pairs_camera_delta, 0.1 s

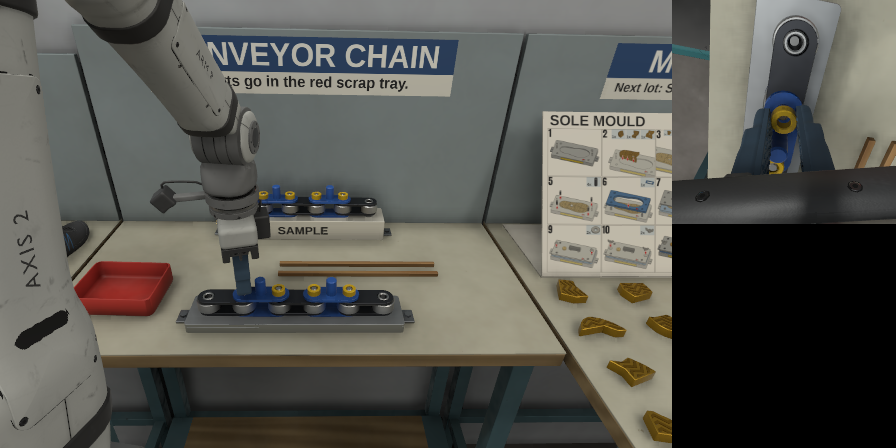R -139 85 620, -2 87 50, -28 -48 83, 19. Camera 457, 2 -87 -50

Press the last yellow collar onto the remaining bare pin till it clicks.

position x=+0 y=+7 z=+3 rotation rx=+0.1 ry=+0.0 rz=+0.0 grip=-18
